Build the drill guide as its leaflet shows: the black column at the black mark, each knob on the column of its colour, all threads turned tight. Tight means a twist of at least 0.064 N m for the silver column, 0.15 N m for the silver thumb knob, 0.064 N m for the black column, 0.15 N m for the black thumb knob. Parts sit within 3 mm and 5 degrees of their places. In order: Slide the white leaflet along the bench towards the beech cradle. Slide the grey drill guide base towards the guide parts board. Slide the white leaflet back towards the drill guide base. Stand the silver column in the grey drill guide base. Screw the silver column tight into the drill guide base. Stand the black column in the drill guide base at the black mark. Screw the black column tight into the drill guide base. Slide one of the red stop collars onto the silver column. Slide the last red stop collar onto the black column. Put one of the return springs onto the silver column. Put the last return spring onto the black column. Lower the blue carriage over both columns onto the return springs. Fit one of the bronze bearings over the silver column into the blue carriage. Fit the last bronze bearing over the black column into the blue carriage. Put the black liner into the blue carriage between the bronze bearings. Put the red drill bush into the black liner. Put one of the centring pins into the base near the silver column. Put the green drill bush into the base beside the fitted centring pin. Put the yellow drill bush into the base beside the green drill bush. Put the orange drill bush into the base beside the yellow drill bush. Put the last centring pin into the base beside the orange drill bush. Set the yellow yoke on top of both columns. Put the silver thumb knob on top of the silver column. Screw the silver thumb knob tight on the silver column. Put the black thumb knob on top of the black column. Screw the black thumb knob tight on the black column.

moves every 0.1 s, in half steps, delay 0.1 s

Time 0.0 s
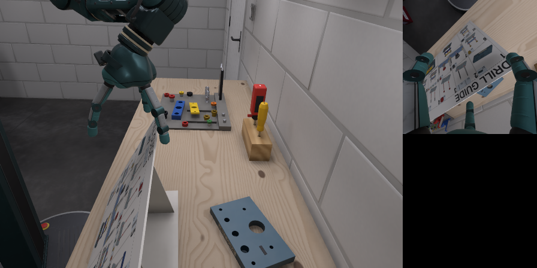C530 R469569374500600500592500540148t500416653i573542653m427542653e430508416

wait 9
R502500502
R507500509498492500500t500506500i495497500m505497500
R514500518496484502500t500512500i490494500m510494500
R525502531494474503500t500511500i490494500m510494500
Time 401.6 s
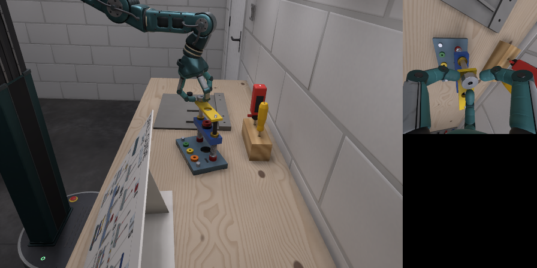C530 R504591462530595500595470501041t500471637i524514637m475514636e440523477

R500500502500384502500
R500500502500382500500
R500500502498382499500
R500500500498384499500
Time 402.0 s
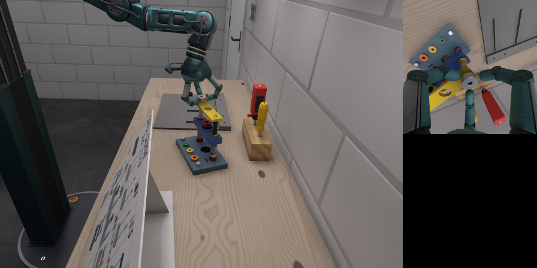C530 R504591463516595525551470580041t500471637i524514637m475514636e440522477

R500500502500384500500
R500500500500384500500
R500500500500384500500
R500502500500384500500
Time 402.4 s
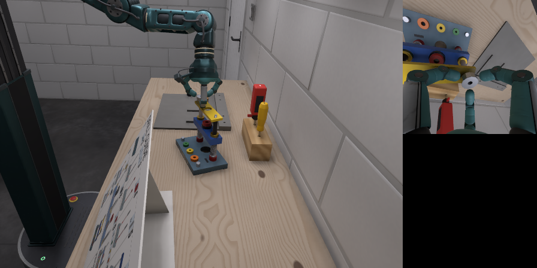C530 R504591463494595530481470594040t500472636i524514637m475514636e440523477

R500502502500382498500
R500502502500388498500
R500502500500424500500
R501500498500470500500
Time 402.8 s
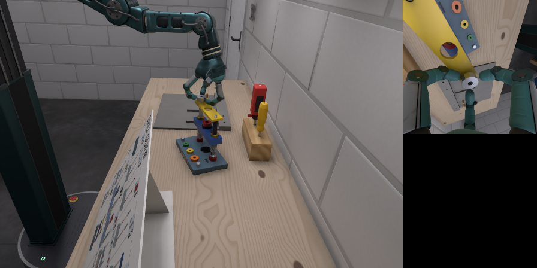C530 R503592463474595514417470546040t500471636i524514637m475514636e439524477

hold
hold
Rt500501500i499500500
R498500500500500500500t500506500i495497500m504498500
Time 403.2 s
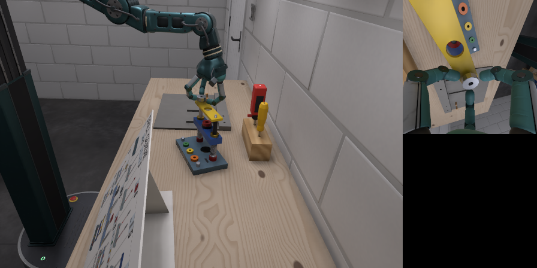C530 R503592463474595514415470544040t500472636i524514637m475514636e440523477

hold
Rm504498500
R500500500t500503500i497498500m504498500
Rt500503497i493496495m507496496
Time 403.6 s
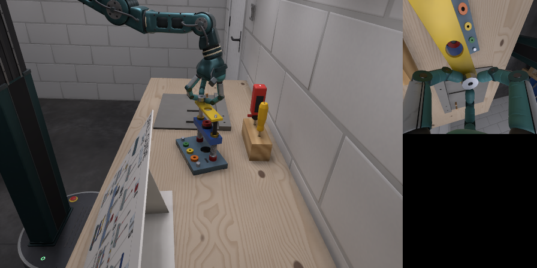C530 R503592463474595514415470544031t500477637i520512637m479512636e439524477

Rt500506495i489494492m510494493
R500500500500530500500t500505496i490494493m508495494
R500498500500578500500t500507497i489494494m510494495
R500498500500610500500m510494495
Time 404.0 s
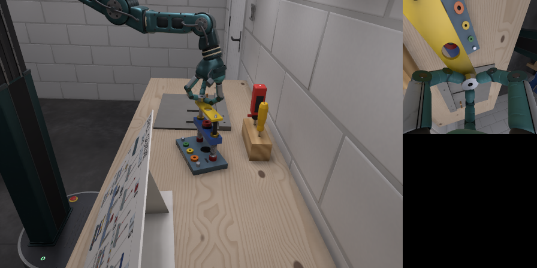C530 R503592463476595518424470557026t500478635i518511635m481511635e439524477

R500498500500618500500t500507497i488493494m510494494
R500498502500618500500i489493493
R500498502500618500500t500506497i490494494m509495494
R500498502500618502500t500504498i492495495m507496496
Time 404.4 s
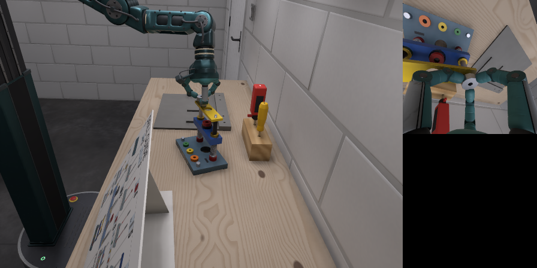C530 R504592463499595530495470595026t500479635i518511636m482511636e439524477

R500500502500618502500t500503499i493496496m506497497
R500498502500618502500t500502499i494496497m504497498
R500498502500618502500i495497497m504498498
R500500502500618502500t500502499m503498498
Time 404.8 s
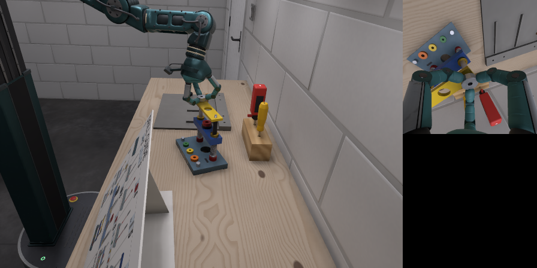C530 R504592463523595520571470564027t500478636i519511636m481511636e440523477

R502500501500618500500i496497497
R502500500502618500500t500502499m503498498
R502500500502618500500
R502500500502618500500i495497497m504497497
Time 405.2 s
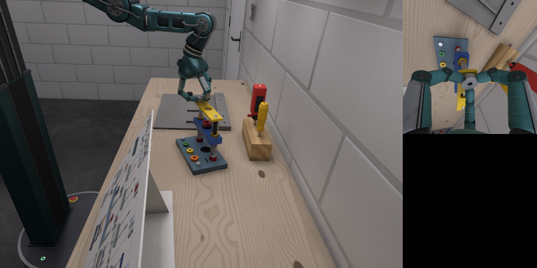C530 R504592463529595491592470476027t500478636i519511636m481511636e440522477

R502500500502618500500t500503499i494496497m505497497
R502500500504618499500i494496497
R500500500504620499500i494496497m505496497
R500500500501618498500m505496497
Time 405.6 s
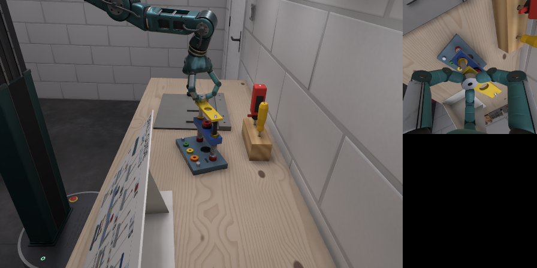C530 R504592462515595473549470418027t500478636i518511636m481511636e441521477

R502500500501618498500t500503498i494496496m505496497
R502500500501620498500i494496496m504497497
R500500500501620498500
R500500500501618498500t500503499i495496497m504497497
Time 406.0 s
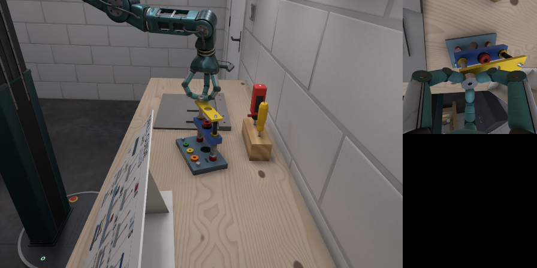C530 R503592462486595473457469415027t500478636i518511636m481511636e440523477

R500500500500618498500i495496497m504497498
R500500500500618498500i495496497m504496498
R500500500500618498500i495496497
R502500500500588498500i495496497m504496497
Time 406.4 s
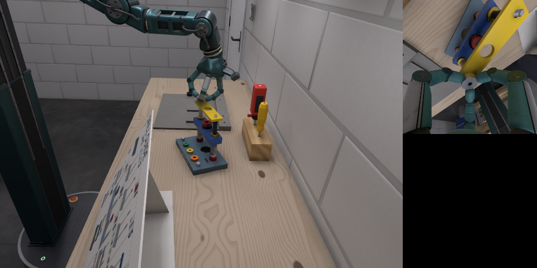C530 R503592462471595491410470469027t500478636i518511636m481511636e440523477

R502500501500540498500
Rt500502499i496496498m503497498
Rt500501499i497497498m502498498
Ri497497498m502498498
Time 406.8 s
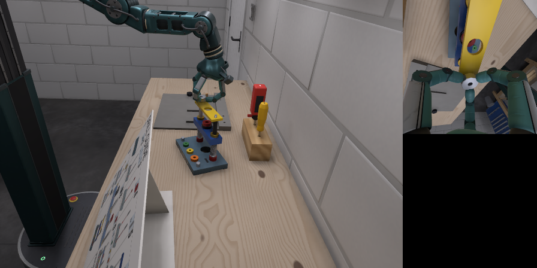C530 R503592463470595499405470496027t500478636i519511637m481511636e439523477

R500500500i497497498m502497498
Rt500501500i498498499m502498499
R500500500500498500500i499499500m501499500
R500500502500494500500t500499500i501500500m499500500
R500500502500490500500t500498500i501501500m499501500
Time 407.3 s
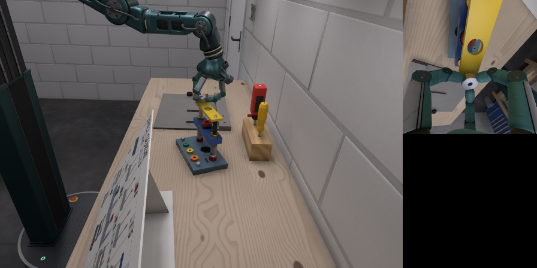C530 R503592463470596499405470494028t500478636i519511637m480511636e439524477

R500500502500478500500t500497500i502501500m498501500
R498500500500440500500t500497500i502501500m498501500
R498500499499402502500t500496500i505503499m496502500
R500500500499386502500i504502499
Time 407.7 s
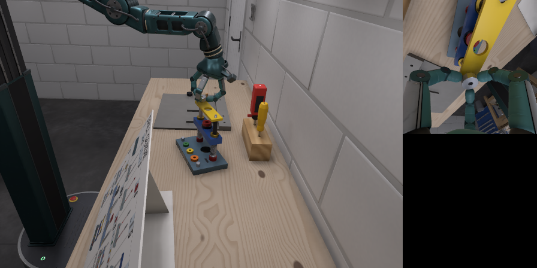C530 R503592462472595489412470464034t500474636i521512637m478512636e440523477

R502500500500384500500
R500500500500384500500
R498500499500384500500
R500500500500382502500
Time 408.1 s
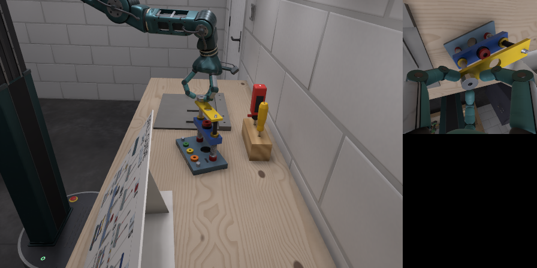C530 R503592462488595472461469413040t500472636i525514636m476514636e440523477

R500500500500384502500
R500498500500384500500
R498502499500382500500
R500500500500384502500
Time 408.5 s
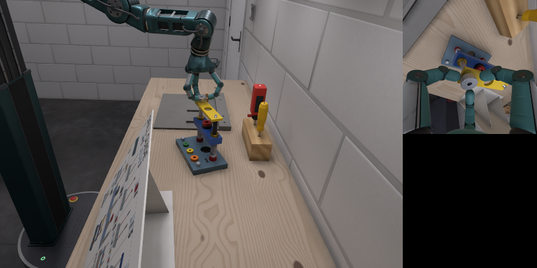C530 R504592462517595474551469420040t500472636i525514636m476514636e439524477

R500498502500396502500
R499498502500436502500
hold
hold
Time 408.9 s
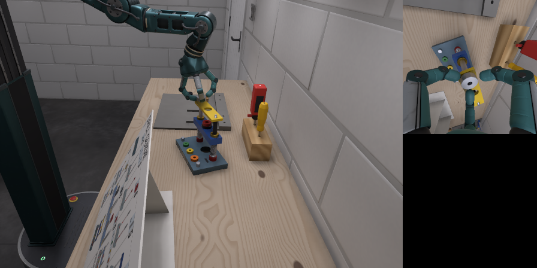C530 R504592462528595489588470464040t500472636i525514636m476514636e440522477

hold
hold
Rt500505500i497499500m503498500
Rt500506500i493496500m504498500
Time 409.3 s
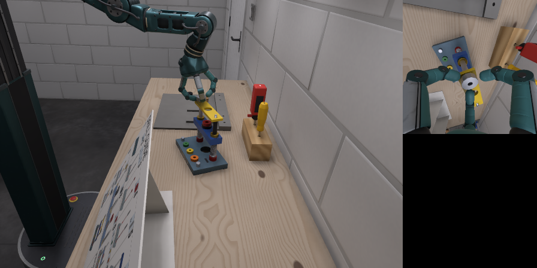C530 R504592462528595488588470463039t500473636i524514636m476514636e440522477

Ri491495500m504498500
Rt500503500i496498500m504498500
Rt500498500i501500500m504498500
Ri499499500m501500500
Rt500506496i488493493m510494494
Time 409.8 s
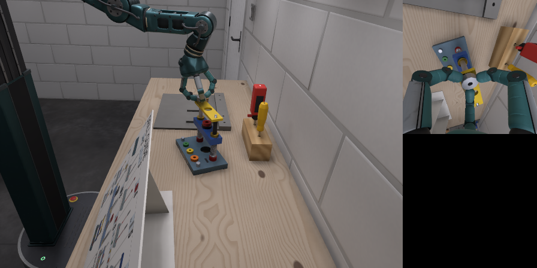C530 R504592462528595488588470463030t500476636i520511637m480511637e440522477

Rt500513492i481489487m516491487
R500500500500508500500t500508496i488493492m511494493
R500498500500546498500t500508496i486492491m512493492
R500498500500584498500t500509495i484491488m514492490
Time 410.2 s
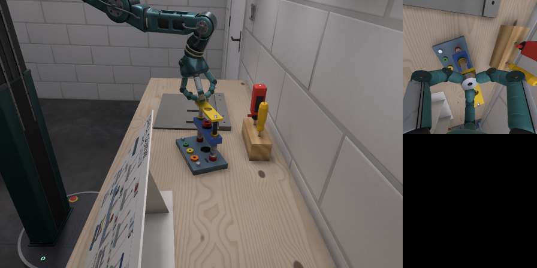C530 R504592462527595486585470458026t500478635i518510636m482510635e440522477

R500498502500600500500t500510494i483490487m515491489
R502498500500604500500t500511493i481489485m517491487
R502498500500604500500t500512493i480489484m518490486
R502498500500602498500t500514492i479488482m519489485
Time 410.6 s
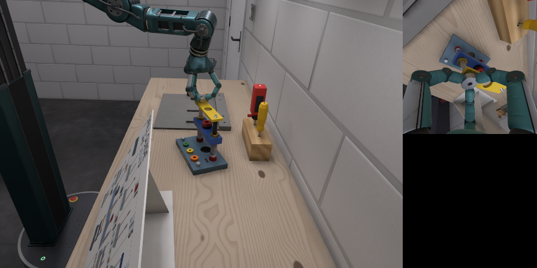C530 R504592462507595470525469408025t500478635i517510636m482510635e440522477

R502498500500602498500t500513492i479488483
R502498500500602498500m519490486
R502498500500602498500t500509495i484491488m514492490
R502498500500602498500t500507496i485492490m512493492
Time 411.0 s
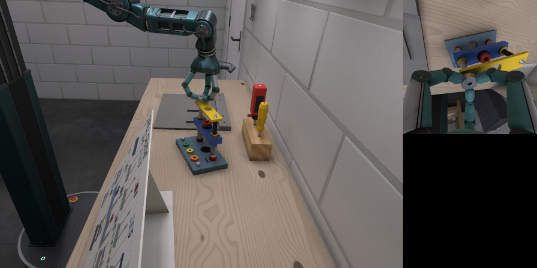C530 R503592462487595472462469413025t500478634i517510636m482510635e440522477

R502498500500604498500t500508496i485492489m513493491
R502498500500604500500t500510495i483491487m515492489
R500500500500604500500t500512493i481490485m517491487
R501500504500594500500m519490485
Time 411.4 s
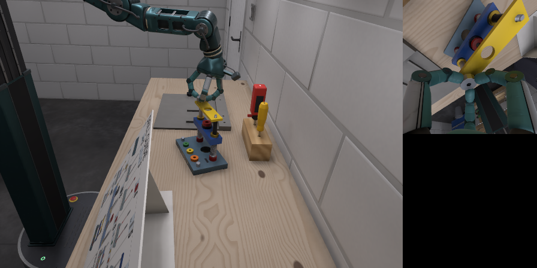C530 R503592462470595491409469472025t500478635i515509635m481511636e440522477

R501500506500558498500i484491488
Ri484492488m519490486
Rt500511493i484492489m518490486
hold
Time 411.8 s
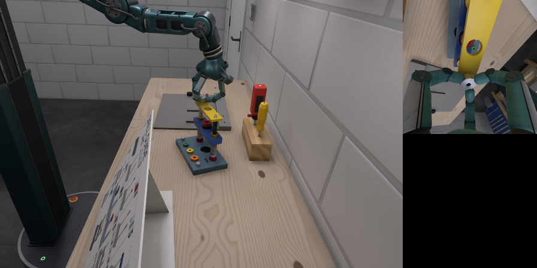C530 R503592462470595499405470494025t500478635i515509634m481511636e440523477

R502502501500500500500i485492489
Ri485493490
hold
Ri485493490
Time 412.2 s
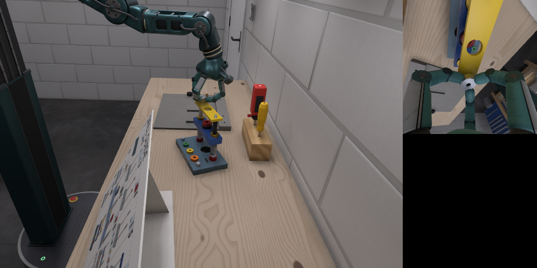C530 R503592462471596499405471494025t500478635i515509634m481511636e439523476

Rt500509494i488494492m515491489
R503500505t500503498i495498497m506496496
R504500507499504502500t500499500i500500501m500500501
Rt500499500i501500500m499500500
Rt500498500i501501500m499501500
Rt500498499i501501499m499501499
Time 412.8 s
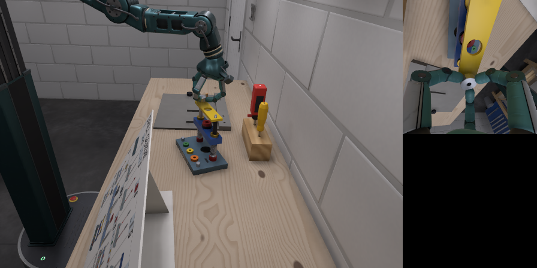C530 R503591462470595499405470495029t500477636i517510635m479512637e440523477

Rt500495500i504503500m497502499
Ri507504500m496502499
Rt500497501i507504501
Rm499501500
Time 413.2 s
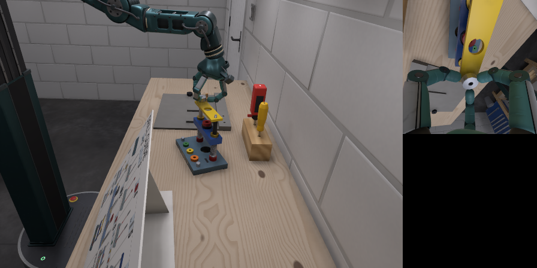C530 R503592463470595499405470496038t500472636i523513635m476514636e440522477

R498500500i501501501
R498490500
R500480500
R500476500
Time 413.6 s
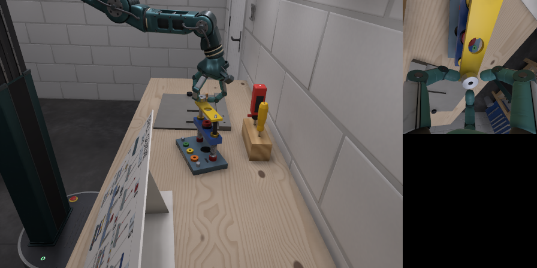C530 R503591463470595499405470496041t500471636i526515636m475514636e440523477

R498476500
R498484500
hold
hold
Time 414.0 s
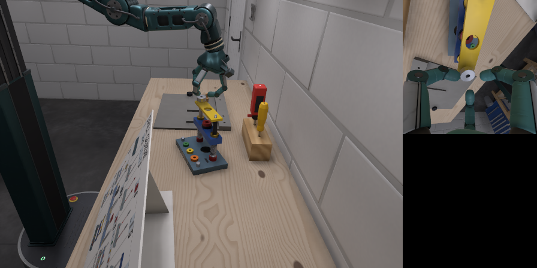C530 R503586463470595499405470496041t500471636i525515636m475514636e439524477

hold
hold
B508500500
B523500500
B537500500
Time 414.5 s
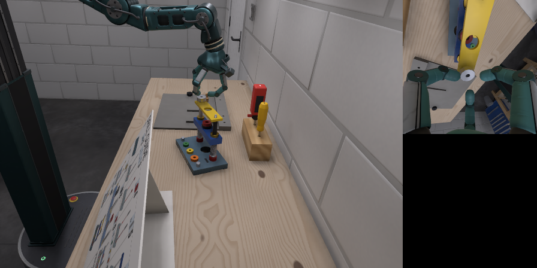C530 R504586463470595499405470496041t500471636i525515636m475514636e444524477

B543500500
B539500500
B525500501
R489492498
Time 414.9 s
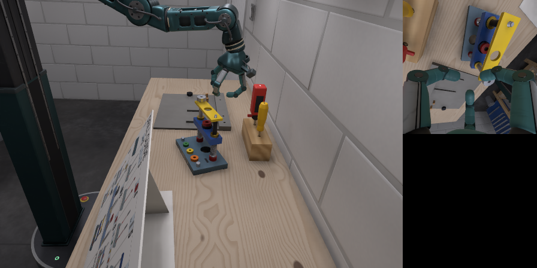C530 R524588464469595499405469496041t500471636i525515636m475514636e459524478

hold
hold
hold
hold
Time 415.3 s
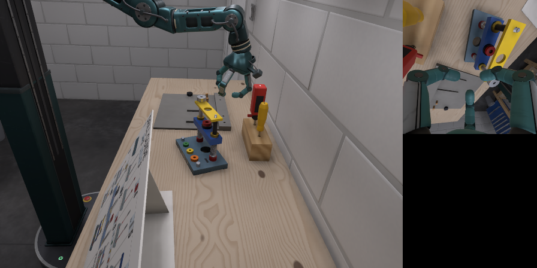C530 R522586464470595499405470495041t500471636i525515636m475514636e459524478

hold
hold
hold
hold
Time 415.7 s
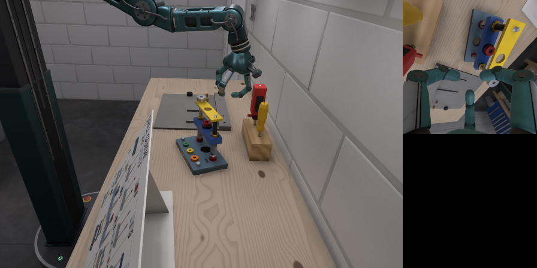C530 R524587464469595499405469495041t500471636i525515636m475514636e459524478

hold
R494504516500496498500t500499500
R498516535502490500500
R492526562504484499500
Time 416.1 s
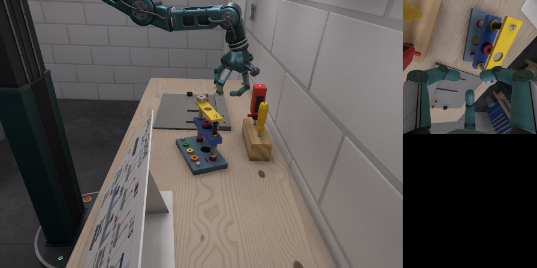C530 R522587466471596498405470493041t500471636i525515636m475514636e458527480

R485530584503478495500
R473534601503472493500
R467536611504470493500
R468538615504470493500
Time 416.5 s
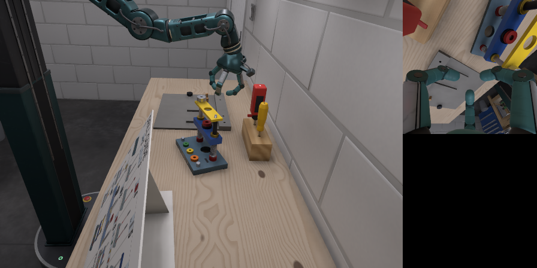C530 R519593482474596495406473478042t500471636i525515636m475514636e452538488

R470540614505468495500
R471540614507468494500
R469540612507468494500
R463540614506468492500
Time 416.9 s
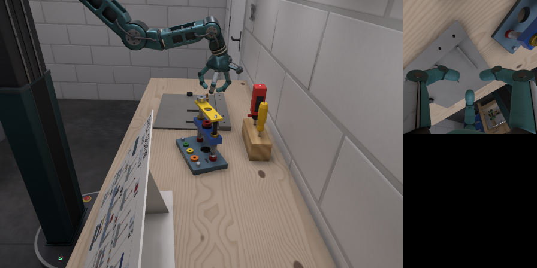C530 R512601507480598493413479456042t500471636i525515636m475514636e443548499

R461538612506468492500
R461536612506468492500
R463538612508468492500
R460540610508466492500
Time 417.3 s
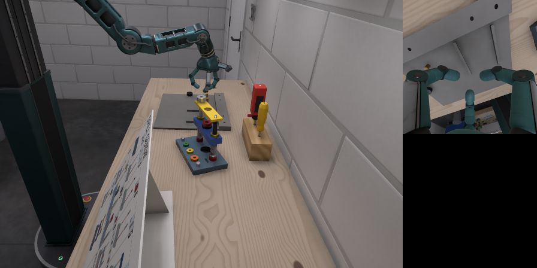C530 R505609531487599493425486435042t500471636i525515636m475514636e435554508

R458538609506466492500
R458536609506468492500
R458536609508468492500
R460532600509470494500
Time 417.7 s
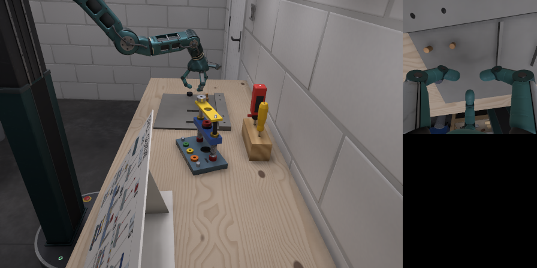C530 R495619558495600496446494416042t500471636i525515636m475514636e428556518

R465528586507474494500
R474520564505480495500
R483514541503486497500
R492506518504494499500
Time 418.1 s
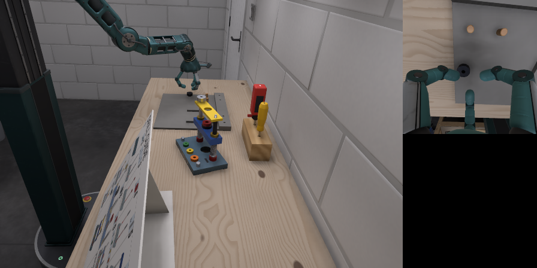C530 R488624575500600499462499408042t500471636i525514636m475514636e427555524

hold
hold
R500500500
hold
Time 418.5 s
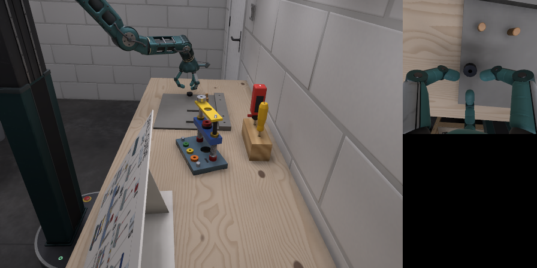C530 R487625577500600500463500407042t500471636i525514636m475514636e427555524

hold
hold
hold
R502506500500506500500
R504514499500514500500
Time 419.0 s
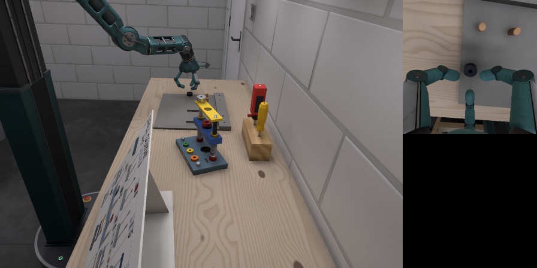C530 R487625577500600501461500408042t500471636i525514636m475514636e427555524

R504526501500522500500
R504536501500524498500
R502536501500516498500
R502528500
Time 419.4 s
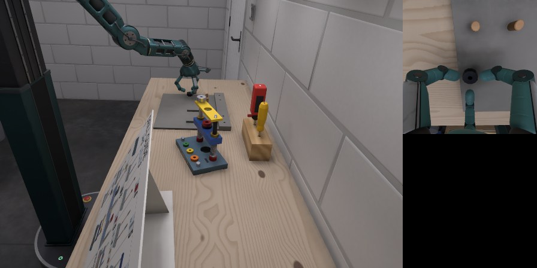C530 R488632577500600500448500414042t500471636i525514636m475514636e428554526

R500514500500502500500
R500504498
R500500500
hold
hold
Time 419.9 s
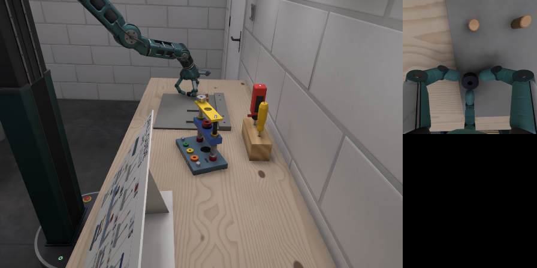C530 R488634577500600500447500415042t500471636i525514636m475514636e428553526

Rt500503500i498499500m502499500
Rt500505500i496498500m504498500
Rt500505500i496498500
Rt500504500i496498500m504498500
Rt500503500i496498500m504498500
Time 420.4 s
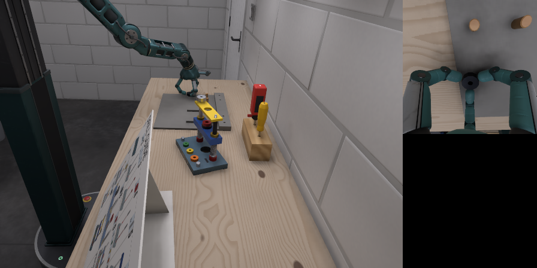C530 R488634577500600500448500415033t500475636i522513636m478513636e428553526

Ri496498500m504498500
Rt500503500i496497500m504498500
Rt500499500i499500500m501500500
Rt500501498i496498497m503498497
Rt500504497i493496495m507496495
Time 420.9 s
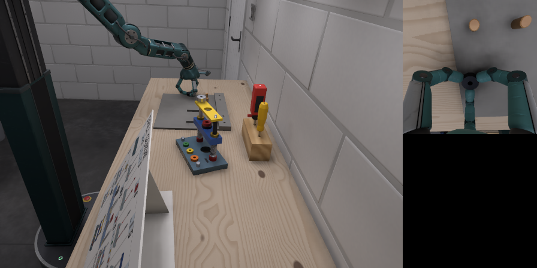C530 R488634577500600500448500415028t500477637i519511637m481511637e428553526

R502498500t500506497i491495494m508495495
R503488493
R505476485t500502499i495497497m505497498
R509470461
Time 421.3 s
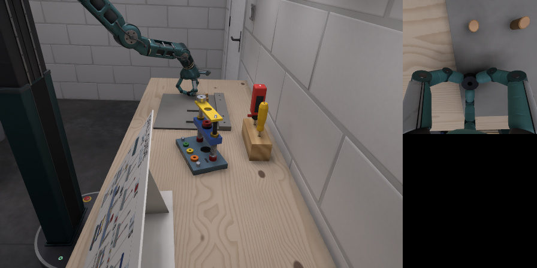C530 R489633576500600500448500415026t500478635i519511636m482510636e428553526

R516464439m505497497
R523456416
R528448401t500503498i494496496
R528444395t500504498i493496496m507496496
